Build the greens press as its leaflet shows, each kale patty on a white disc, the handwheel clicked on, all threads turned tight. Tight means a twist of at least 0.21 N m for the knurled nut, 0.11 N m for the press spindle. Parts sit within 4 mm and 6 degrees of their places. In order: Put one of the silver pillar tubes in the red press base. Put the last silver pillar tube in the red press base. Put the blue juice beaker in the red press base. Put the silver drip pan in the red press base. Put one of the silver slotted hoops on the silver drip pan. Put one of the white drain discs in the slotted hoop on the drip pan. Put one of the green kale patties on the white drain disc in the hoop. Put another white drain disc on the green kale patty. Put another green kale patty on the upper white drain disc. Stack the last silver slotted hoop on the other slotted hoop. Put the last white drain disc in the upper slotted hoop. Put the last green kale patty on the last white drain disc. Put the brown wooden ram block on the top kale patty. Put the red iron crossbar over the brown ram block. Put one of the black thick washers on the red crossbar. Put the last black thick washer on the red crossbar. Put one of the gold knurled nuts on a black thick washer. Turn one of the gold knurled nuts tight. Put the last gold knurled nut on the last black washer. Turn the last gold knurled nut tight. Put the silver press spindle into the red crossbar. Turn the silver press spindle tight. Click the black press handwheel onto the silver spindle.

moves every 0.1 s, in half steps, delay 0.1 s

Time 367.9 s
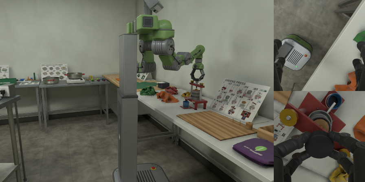C512 R638564688500600501416500555027t519479645i518522645m482522645r482478645e591515629 L484577767500600500567500574126t518574647i518426647m482426647r482574647e511541700

R498534496
R498536496
hold
hold
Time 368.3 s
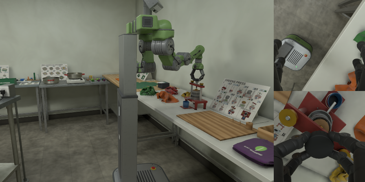C512 R638564688501600502416500555027t519479645i518522644m482522645r482478645e590516629 L484577767500600500567500574126t518574647i518426647m482426647r482574647e511541700

R500514496
R500498496
R500494498
hold
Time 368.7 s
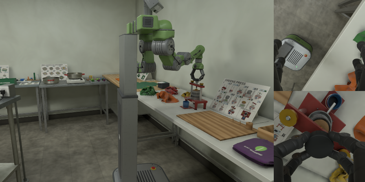C512 R638564688500600500416500555027t519478645i518522645m482522645r482478645e590515629 L485577768500600500567500574126t518574647i518426647m482426647r482574647e511541700

hold
hold
Rt499519493i500473489m500472489r500528489
R498494496t500506498i500490497m500490497r500510497
R498492496t500499500i500500501m500500501r500500501
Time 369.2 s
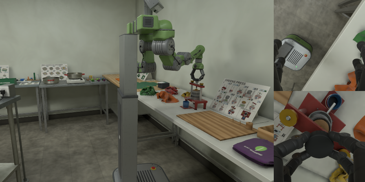C512 R638564688500600500416500555028t519478645i518522645m482522645r482477645e590515629 L485577768500600500567500574126t518574647i518426647m482426647r482574647e511541700

R500492498t500499500i500501500m500501500r500499500
R498486496t500499500i500501500m500501500r500499500
R498480496t500499499i500501499m500501499r500499499
R498468498t499495499i500505499m500505499r500495499
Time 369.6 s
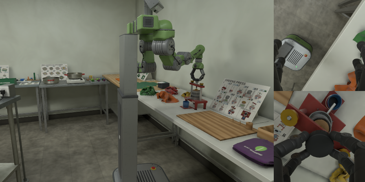C512 R638563688500600500416500555035t520475646i518526646m482526646r482474646e590515629 L485577768500600500567500574126t518574647i518426647m482426647r482574647e511541700

R498458496t499487500i500512499m500512499r500488499
R491452489t499482502i500518501m500518501r500483501
R484446484t500482501i500519501m500518501r500482501
R470450469
